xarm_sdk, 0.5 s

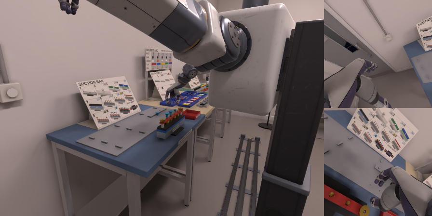R 513 -235 982, -6 2 -100, 98 19 -5, 37, tips 15 21 124, 24 73 125, 6 73 125, -10 41 66, -21 39 60. L 353 353 1378, 0 0 -100, -88 -48 0, 96, tips 15 12 123, 21 -106 124, 4 -106 125, -13 -107 122, -28 -104 102. Base. Camera -115 624 1257, 62 -74 -28, -77 -64 1
right.set_servo_cartesian([513.0, -234.5, 982.2, -176.9, -1.5, 101.0])
right.set_gripper_position(331)
right.move_thumb(14.5, 20.6, 124.4)
right.move_index(23.6, 72.8, 125.0)
right.move_middle(6.0, 73.1, 125.4)
right.move_ring(-9.8, 40.6, 65.9)
right.move_little(-21.0, 39.2, 59.8)
left.set_servo_cartesian([353.3, 353.2, 1378.0, -180.0, -0.2, -61.4])
left.set_gripper_position(850)
left.move_thumb(15.0, 12.0, 123.1)
left.move_index(21.1, -105.7, 124.2)
left.move_middle(4.0, -106.2, 125.3)
left.move_ring(-12.5, -106.9, 121.5)
left.move_little(-28.1, -104.4, 102.2)
base.move(0.0, 0.0, 0.0)

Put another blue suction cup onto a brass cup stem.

right.set_servo_cartesian([573.7, -337.0, 941.8, -179.5, -0.8, 100.6])
right.set_gripper_position(333)
right.move_thumb(14.6, 20.3, 124.4)
right.move_middle(6.0, 72.4, 125.4)
right.move_ring(-9.9, 40.6, 65.7)
right.move_little(-20.7, 39.2, 59.9)
left.set_servo_cartesian([353.3, 353.1, 1377.9, -180.0, -0.2, -61.4])
base.move(0.1, -0.2, 0.0)
